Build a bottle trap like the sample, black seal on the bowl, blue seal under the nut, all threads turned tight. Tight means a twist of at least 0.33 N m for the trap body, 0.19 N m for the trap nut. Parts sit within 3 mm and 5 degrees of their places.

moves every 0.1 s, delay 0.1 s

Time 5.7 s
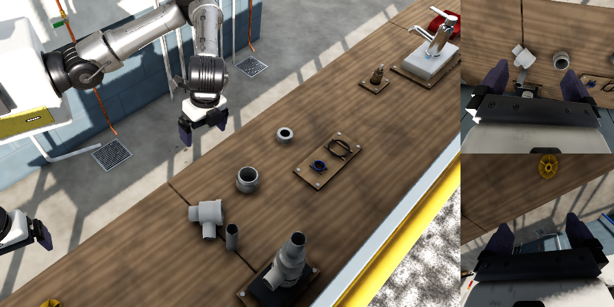C553 R394671315500600500410500457094e313634310 L485668392488599489575517564094e478626477

L528511507493478510500
L528511506493479510500e502529510
L528510505493478511500e496509513
L529510507493477511500
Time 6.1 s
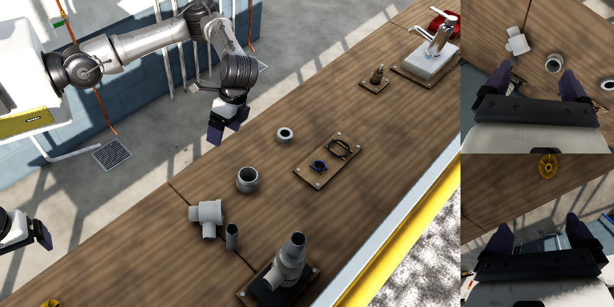C553 R394671315500600500410500457094e313634310 L497673395477593472545536582086e481643483

L531511508492477511500
L538513509490472513500
L547515511489466517500
L552516512488463519500
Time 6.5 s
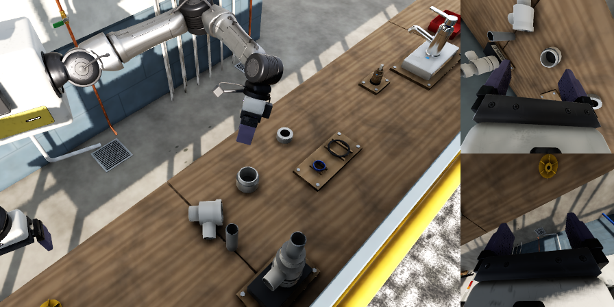C553 R394671315500600500410500457094e313634310 L513678398476583450502552585086e478640488

L553516512487462519500
L554517512487461518500
L554518513487461518500
L555517514487462519500
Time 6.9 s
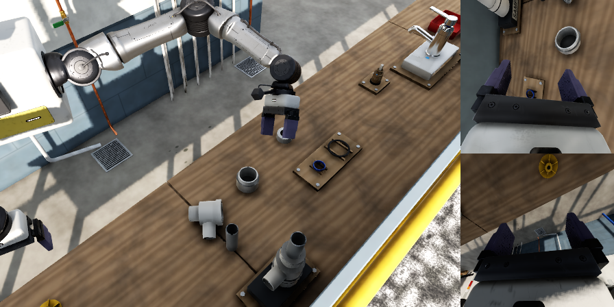C553 R394671315500600500410500457094e313634310 L540687405495563422436557551086e478644489

L555517514487462519500e506521494
L555518513487462519500
L555518514487462519500
L555519515488462519500
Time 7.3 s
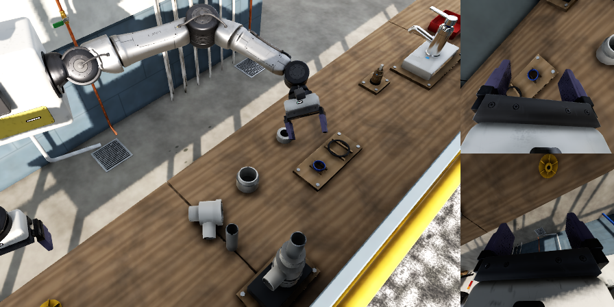C553 R394671315500600500410500457094e313634310 L561693411521551416409541502086e480651487

L555518515488462518500
L550517514488465517500
L543516513489469515500
L532512509493477511500
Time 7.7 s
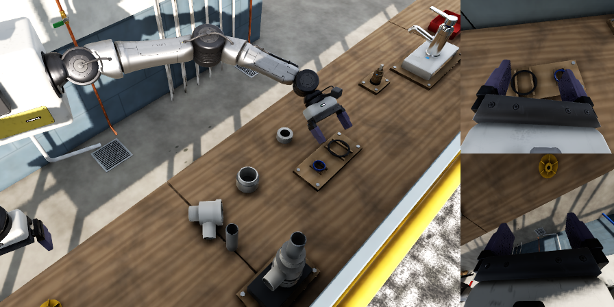C553 R394671315500600500410500457094e313634310 L584701418551546428416511447086e483663478

L520507505495485507500
L510504502497492503500
L503502500500497501500
hold
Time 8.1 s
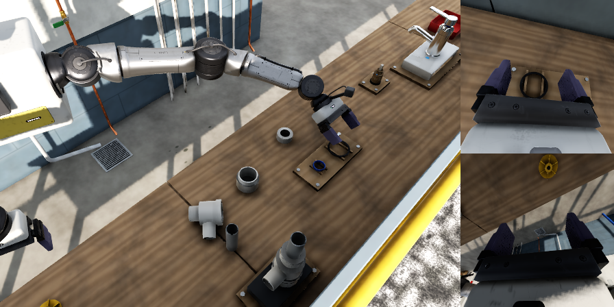C553 R394671315500600500410500457094e313634310 L592704421561547436427500431086e485669470

L500500499
hold
hold
L500504499
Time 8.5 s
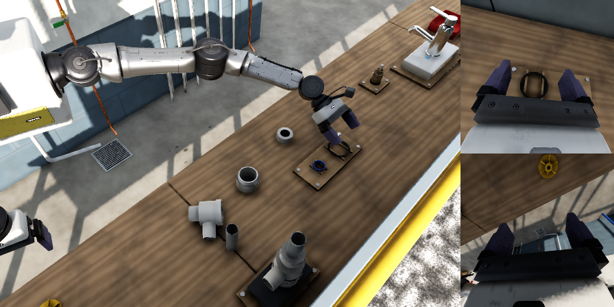C553 R394671315500600500410500457094e313634310 L592704420561547436427500431086e485669469

L500508497
L500514496
L501519496
L500521497
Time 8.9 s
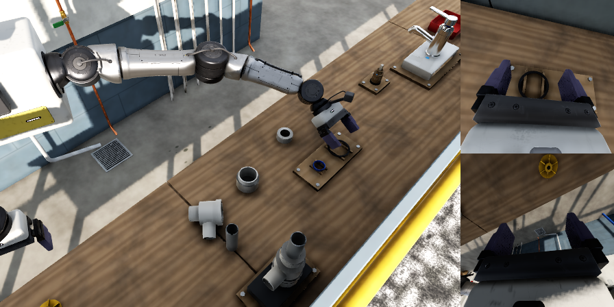C553 R394671315500600500410500457094e313634310 L592708419561547436427501431086e486671468

L500521498
L500518500
L500514500
L500508500
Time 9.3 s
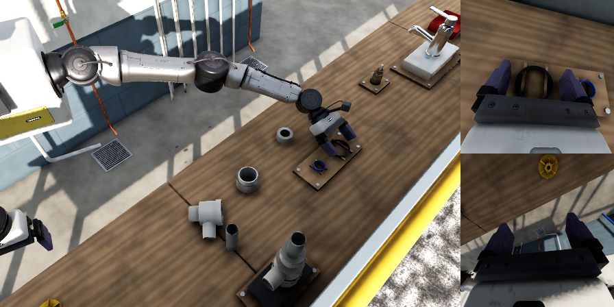C553 R394671315500600500410500457094e313634310 L592717419561547436427500431086e486676463

L500503500e500507497
L500501500e500505498
hold
hold
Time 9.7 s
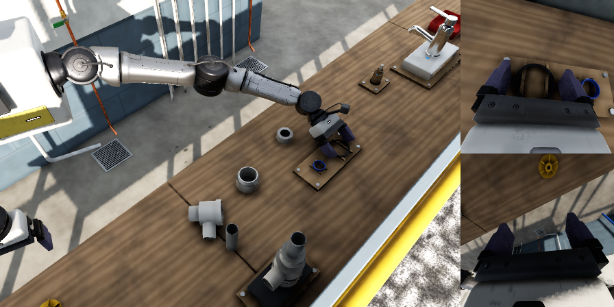C553 R394671315500600500410500457094e313634310 L592718419561547436427500431086e485679462

L501500500500500500460
L500500500500500500460
L500500500500500500460
hold
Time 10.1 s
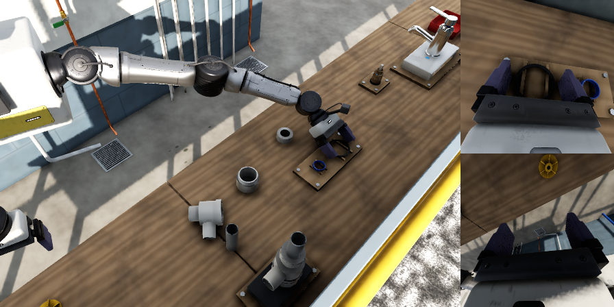C553 R394671315500600500410500457094e313634310 L592718418561547436427500431086e485679461

L500500500
L500500500500500500460
L500500500500500500460
L500500500500500500490
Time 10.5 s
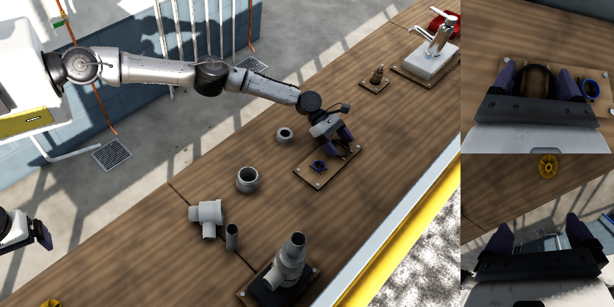C553 R394671315500600500410500457094e313634310 L592718419561547436427500431071e485679461

L500500500500500500490
L500500500500500500490
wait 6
L500496500
L499491500500501500500
L495484498500505500500
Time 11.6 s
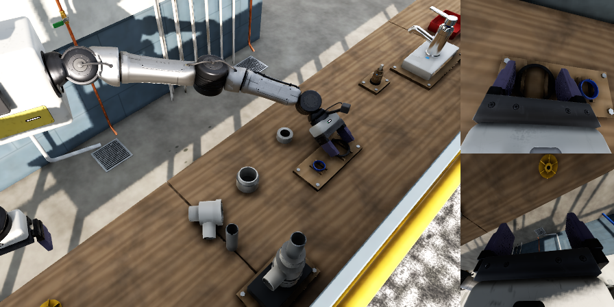C553 R394671315500600500410500457094e313634310 L592717418560547436427500432071e485679462

L489476494500510500500
L478471489500518500500
L465469485500526500500
L452473480499532500500
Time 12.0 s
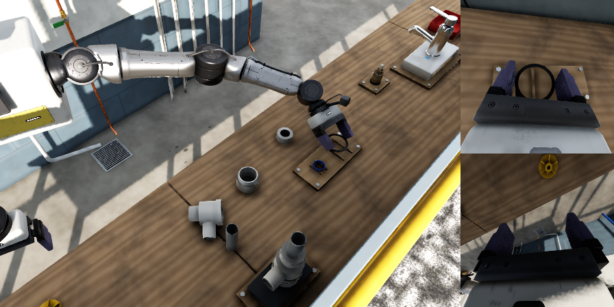C553 R394671315500600500410500457094e313634310 L585706415546547425415501448071e485673468

L443477477499537501500
L438482475500539501500
L437486475500540500500
L436490476499540500500
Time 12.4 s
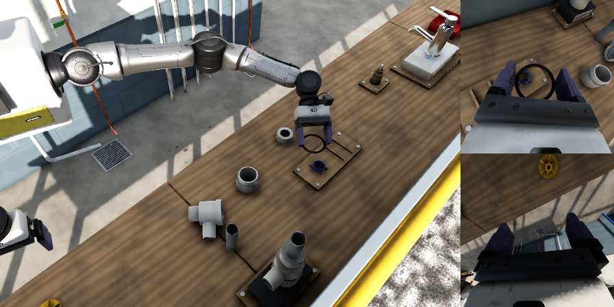C553 R394671315500600500410500457094e313634310 L560697405501548412400500499071e484666475

L435492477499540501500
L435496479500539501500e503506489
L437501479500539500500e502510485
L443507482500537500500e503515480
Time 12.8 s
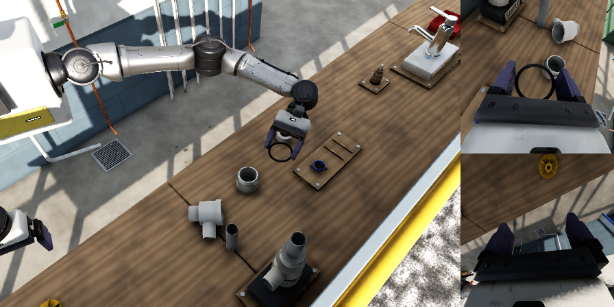C553 R394671315500600500410500457094e313634310 L532695395452548426416500555071e485668472

L451514485500533500500
L464517489500526501500
L476518493500518501500
L488515497500509500500
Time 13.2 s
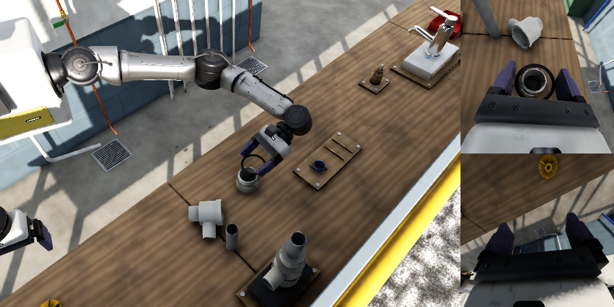C553 R394671315500600500410500457094e313634310 L514700390425547454448500585071e486674464

L496509499500503500500
L500504500500501500500
hold
hold
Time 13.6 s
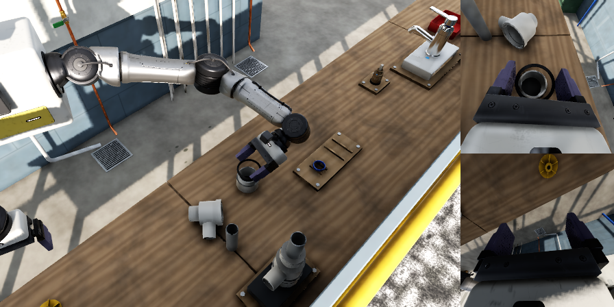C553 R394671315500600500410500457094e313634310 L512704389422547458453500588071e486677462

hold
L500500500
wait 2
L500503500
L499506499
L498509499
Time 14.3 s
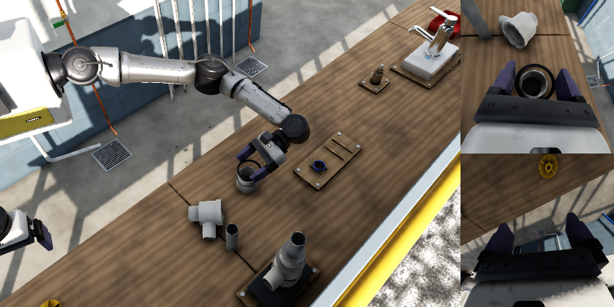C553 R394671315500600500410500457094e313634310 L512705389422547458453500588071e486677461

L498512499
L498513499500500499500
L499512499
L500511500
